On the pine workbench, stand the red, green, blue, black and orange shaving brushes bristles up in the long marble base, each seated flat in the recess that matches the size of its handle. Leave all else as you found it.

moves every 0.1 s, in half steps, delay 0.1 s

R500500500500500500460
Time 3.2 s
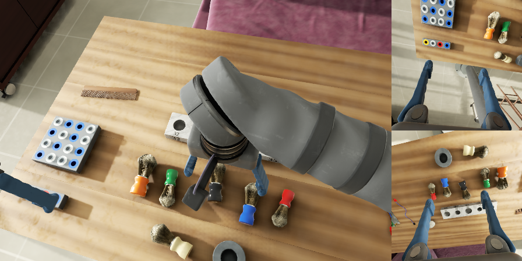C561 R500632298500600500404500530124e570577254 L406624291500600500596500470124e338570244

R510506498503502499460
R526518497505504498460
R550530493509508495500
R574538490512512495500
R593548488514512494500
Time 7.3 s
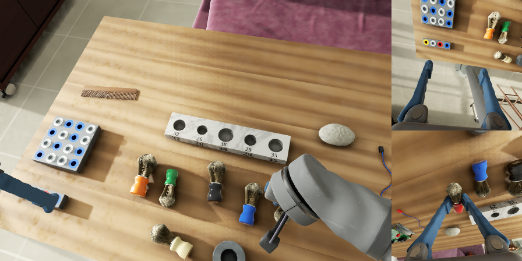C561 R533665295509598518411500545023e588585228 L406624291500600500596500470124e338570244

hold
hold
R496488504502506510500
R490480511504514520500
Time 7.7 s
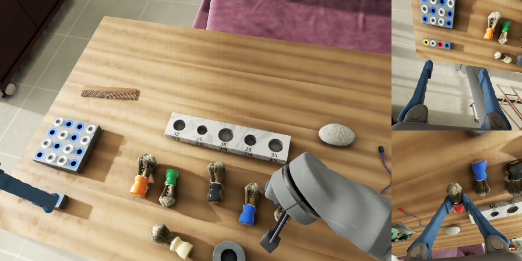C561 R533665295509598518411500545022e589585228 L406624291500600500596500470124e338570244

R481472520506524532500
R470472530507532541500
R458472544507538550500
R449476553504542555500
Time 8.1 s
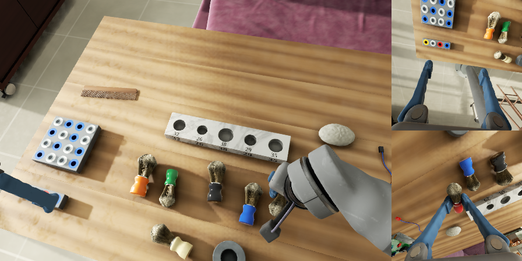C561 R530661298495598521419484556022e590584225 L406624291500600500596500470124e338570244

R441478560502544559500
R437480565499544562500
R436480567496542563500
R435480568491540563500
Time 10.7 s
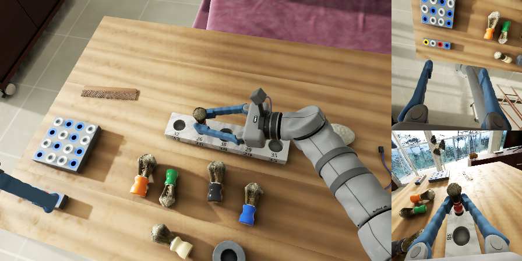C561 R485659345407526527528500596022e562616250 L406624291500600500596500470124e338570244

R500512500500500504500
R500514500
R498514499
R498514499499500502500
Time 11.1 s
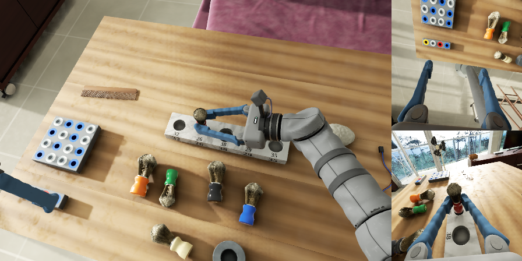C561 R485660346407525527528500596022e561618250 L406624291500600500596500470124e338570244

R498514499
R500514500
R502516501
R500516500
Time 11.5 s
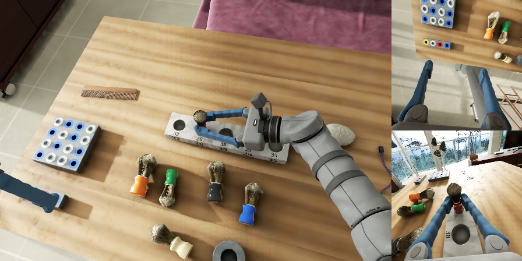C561 R485663345407524527528501596022e559619250 L406624291500600500596500470124e338570244

R500516500
R500512500
R500512500
hold
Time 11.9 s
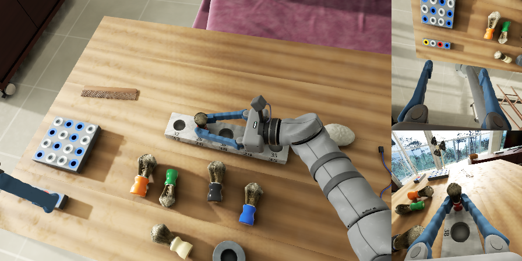C561 R485665345407524527528501596022e558620250 L406624291500600500596500470124e338570244

hold
hold
R500500500
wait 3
R500500500500500500515
hold
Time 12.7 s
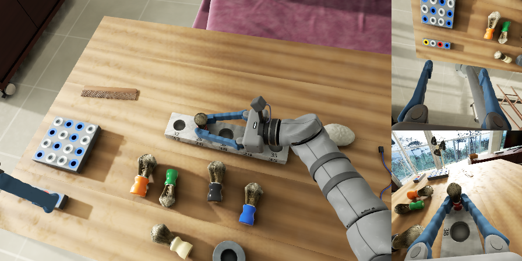C561 R485666345407524527528501596021e558620251 L406624291500600500596500470124e338570244

hold
hold
R503498499
R518490495
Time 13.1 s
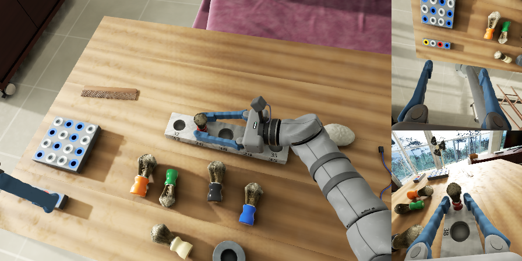C561 R485666345407524527528501596037e558620251 L406624291500600500596500470124e338570244

R535480488502500496500
R555466478509500491500
R563456471517498479500
R550456462530496466500
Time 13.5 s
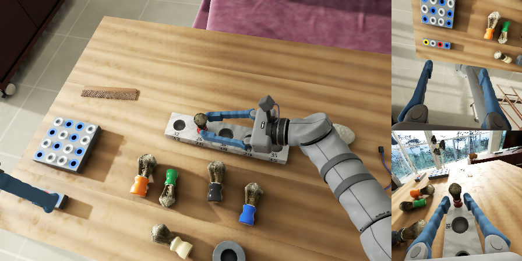C561 R490662343408526528528498596037e562618248 L406624291500600500596500470124e338570244

R526464457541492453500
R499474453545488444500
R483480454548484439512
R473484455547480436500
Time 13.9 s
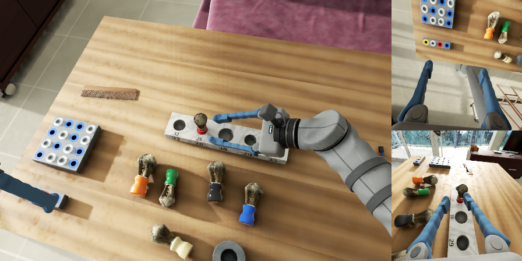C561 R494657337415543532520471594037e575609240 L406624291500600500596500470124e338570244

R468488457547478436500
R463490457543474436500
R460492458540472437500
R459492457536468435500
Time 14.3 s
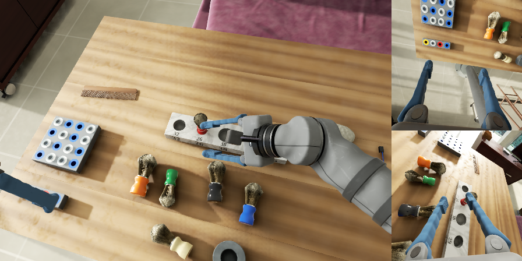C561 R489655330430562535494446584049e580599238 L406624291500600500596500470124e338570244

R458494459533466434500
R457496461531464433500
R457498461526462433500
R459498462525460432500
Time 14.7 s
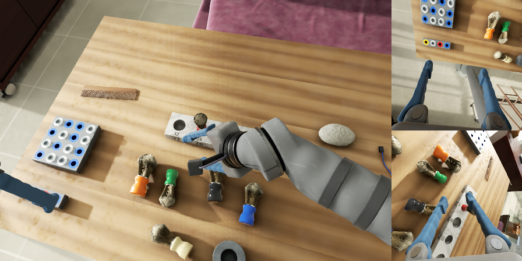C561 R482654323448578536459440569049e578593243 L406624291500600500596500470124e338570244

R459498462520458432500e440462573
R458500464517456433500e427456580
R456502463513454433500
R456504463506452434500
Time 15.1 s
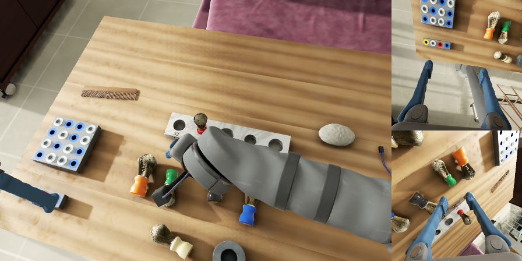C561 R475655316471588536425455549049e570587254 L406624291500600500596500470124e338570244

R459508462503452435500
R463514466499456439500
R469520472497460447500
R478528480495470460500
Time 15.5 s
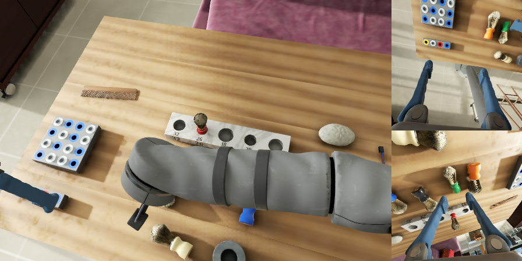C561 R468656311493594534405484525049e554580266 L406624291500600500596500470124e338570244

R486532488495480473500
R492526494498488486500
hold
R498506499499498497500
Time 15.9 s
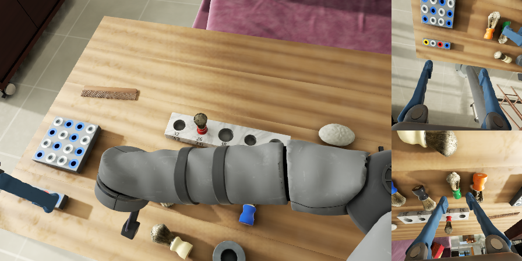C561 R466660309504595532401499514049e543577272 L406624291500600500596500470124e338570244

hold
hold
hold
R502520501
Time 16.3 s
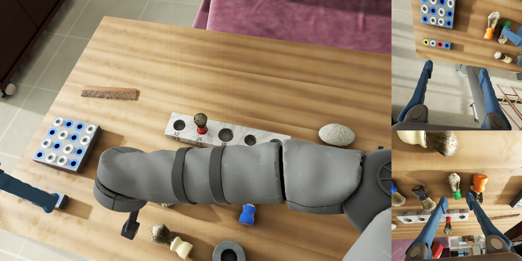C561 R466661309504595531401500514049e542577272 L406624291500600500596500470124e338570244

R501540503
R503558504
R502562505
R502556505
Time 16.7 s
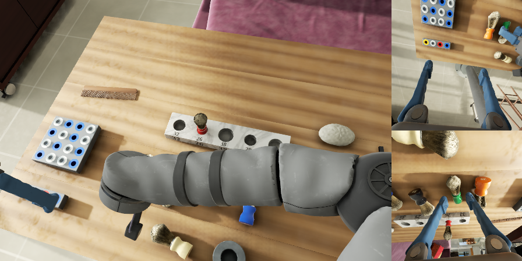C561 R466667309505595531401500514049e541579273 L406624291500600500596500470124e338570244

R501544503
R501528503
hold
hold
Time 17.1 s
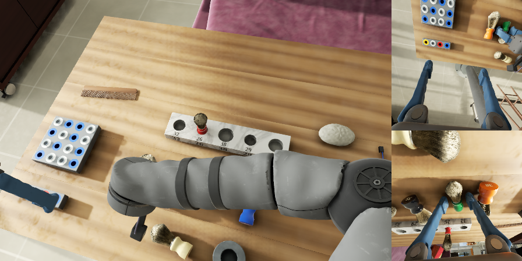C561 R466674310504595531401500514049e540584273 L406624291500600500596500470124e338570244

R500502500500500500460
R500500500500500500460
R500500500500500500460
hold
R500500500500500500460
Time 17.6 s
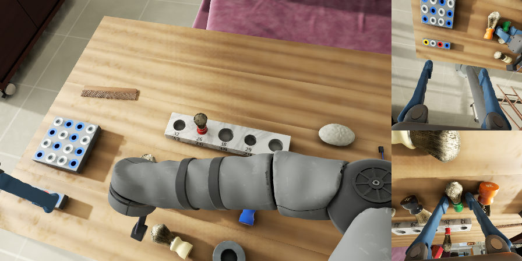C561 R466674310504595531401500514040e540584273 L406624291500600500596500470124e338570244

hold
R500498500
R500484500
R500468500
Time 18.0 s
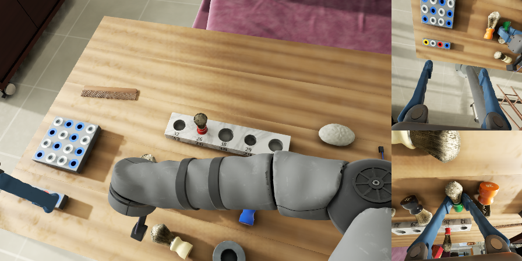C561 R466674310504595531401500514025e540584273 L406624291500600500596500470124e338570244

R500448500
R500440500
R500452500
hold
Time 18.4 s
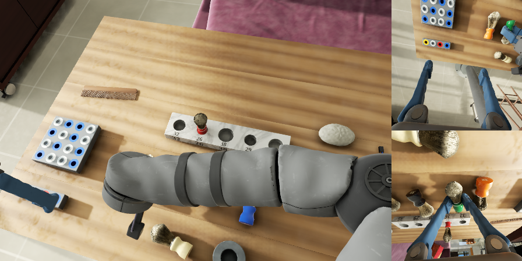C561 R466666310504595532401500514025e541580273 L406624291500600500596500470124e338570244

hold
hold
hold
hold
R502488501502508510500
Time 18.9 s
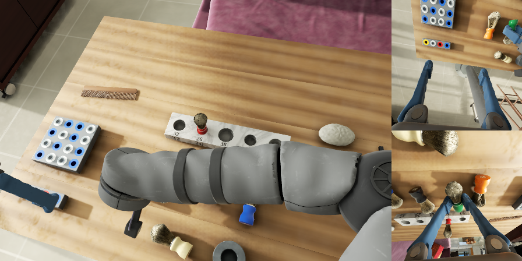C561 R466664310504595531401500514025e541578273 L406624291500600500596500470124e338570244

R507480504502516519500
R517472511501528534500
R528472516500538545500
R540474522499544553500
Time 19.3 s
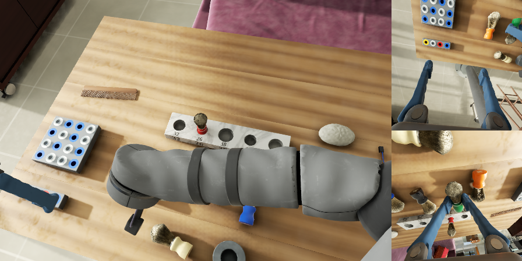C561 R467661311497595532403489523025e546579270 L406624291500600500596500470124e338570244

R548476528498548559500
R557478533494550562500
R561480535491550563500
R565482536487548563500
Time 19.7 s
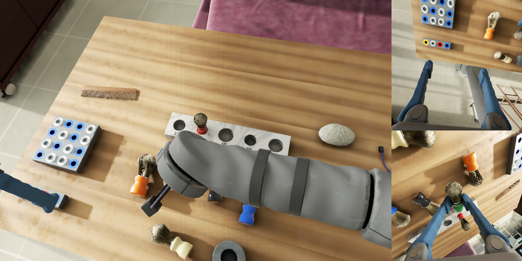C561 R475657315476591533421462548025e563585260 L406624291500600500596500470124e338570244

R566484537482546563500
R569484536478546563500
R571484537475544564500
R571484537472542562500
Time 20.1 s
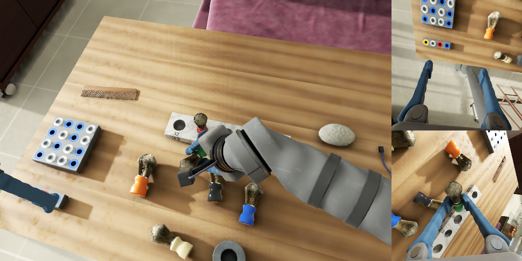C561 R485655320455583533453446570025e576589246 L406624291500600500596500470124e338570244

R572486540469540563500
R572486540465538561500
R572488540463536562500
R570490539461534561500
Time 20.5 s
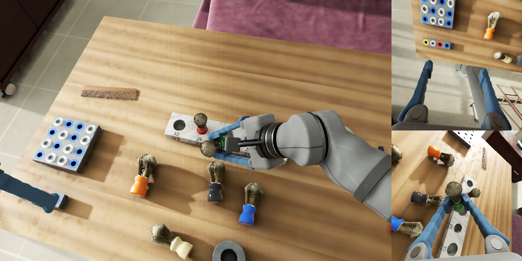C561 R497653326436570532488450586024e582592237 L406624291500600500596500470124e338570244

R570492539457532561500
R571496537455528560500
R567502535453524559500
R558514531456518554500
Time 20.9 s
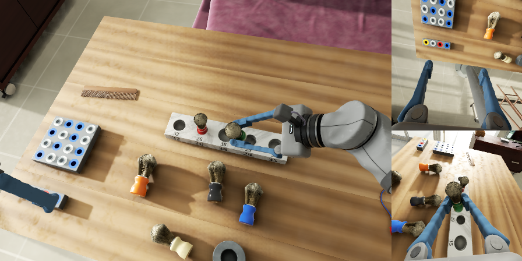C561 R508652332421553529517473595024e583596235 L406624291500600500596500470124e338570244

R546526525462514546500
R530538517473510531500
R515540510484506519500
R507532504
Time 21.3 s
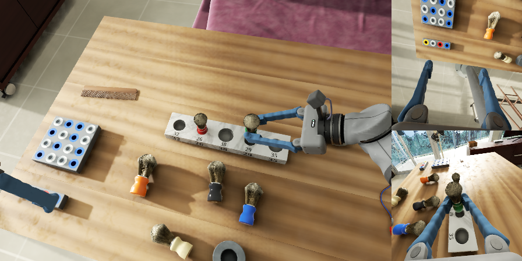C561 R515656336411539526527498596024e577604240 L406624291500600500596500470124e338570244

hold
hold
hold
R500502500
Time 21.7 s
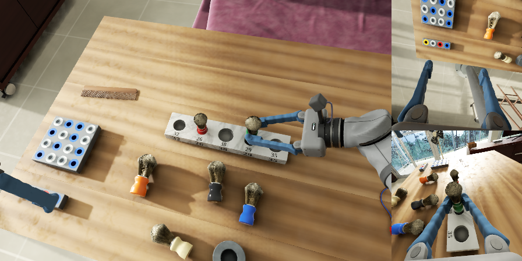C561 R516659336411537526528500596024e575606241 L406624291500600500596500470124e338570244

hold
R500504500
R498508499498500499500
R497512501
R497512501
R498512499
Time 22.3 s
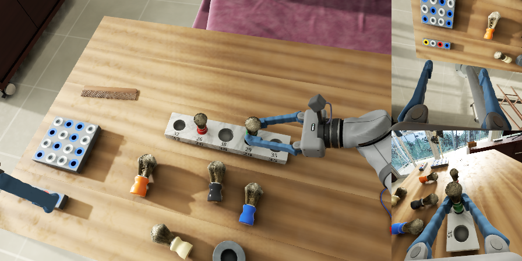C561 R516660336411537526528501596024e575607241 L406624291500600500596500470124e338570244

R498514499
R498514499
R500516500
R500516500
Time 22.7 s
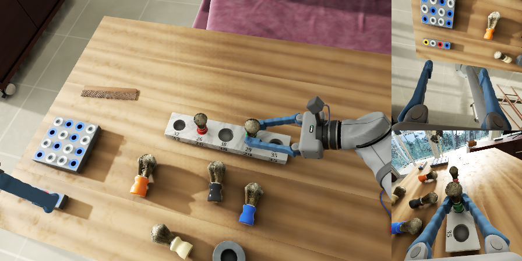C561 R515663336411538526528501596024e574608242 L406624291500600500596500470124e338570244

R500516500
R500514500
R500512500
R500512500
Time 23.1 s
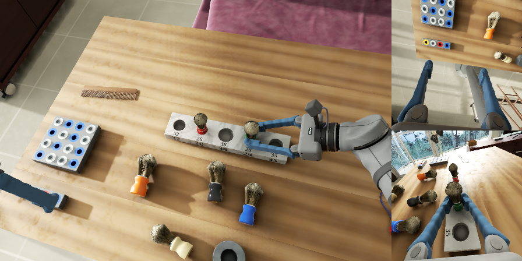C561 R515665336411538526528501596024e573609242 L406624291500600500596500470124e338570244

hold
hold
hold
R500506500501500498515
hold
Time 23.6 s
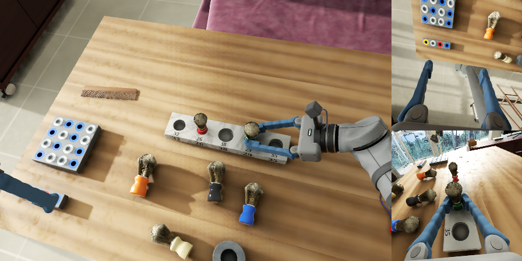C561 R515666336411537526528501596024e573610242 L406624291500600500596500470124e338570244

hold
hold
hold
R499502502
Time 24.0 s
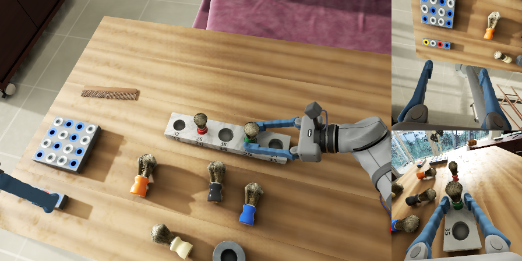C561 R515666336411538526528500596039e573610242 L406624291500600500596500470124e338570244

R502500501
R518488495498500499500
R535472488496500500500
R555454478486502497500
R564444469472504493500
